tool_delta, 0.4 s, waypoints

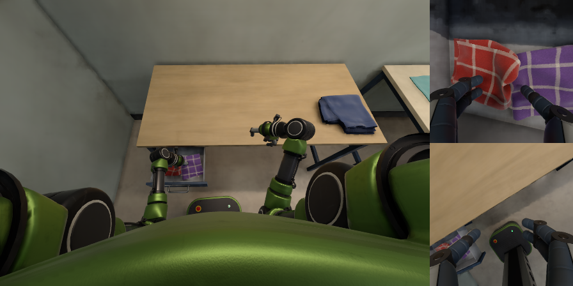R 227 674 340, -1 98 20, 90 10 -42, 70, tips 0 -44 145, 12 42 146, -12 43 147. L -237 941 289, -17 98 12, 98 17 2, 64, tips 0 42 146, 12 -39 147, -12 -40 147. Base. Camera 1706, 0 91 42, 100 0 0

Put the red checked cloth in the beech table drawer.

R500500500500500500501t500501500i500500500m500500500 L493480423500513521506t500502500i500497500m500497500 B500500500
